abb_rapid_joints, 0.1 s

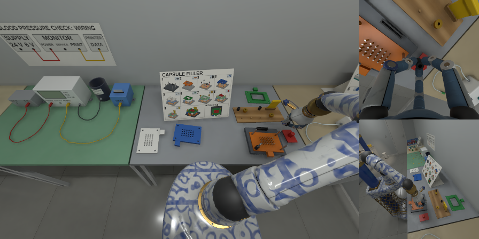R joints 75 40 32 93 -19 38 41, 426 -427 126, 26 -11 -96, 15 -98 15, 12, tips 0 -13 146, 12 7 145, -13 8 146. Torso joints 587. Base. Head 0 55. Camera 12 151 750, 57 0 -82, 0 -100 0
MoveAbsJ [75.3,40.3,31.6,93.4,-19.3,37.7,41.2], vmax, fine, tool0;
g_MoveTo 12.3;
Set_thumb [0.0,-13.1,145.9];
Set_index [12.4,6.7,144.9];
Set_middle [-13.1,7.7,145.7];
Set_torso [586.8];
Set_base [0.0,0.0,0.0];
Set_head [-0.1,55.0];

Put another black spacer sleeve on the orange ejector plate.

MoveAbsJ [76.3,36.9,30.4,98.4,-18.3,37.4,42.9], vmax, fine, tool0;
g_MoveTo 0.0;
Set_thumb [0.0,-3.8,141.3];
Set_index [2.2,1.6,139.4];
Set_middle [-1.1,-0.8,138.0];
Set_base [-0.1,-0.1,0.0];
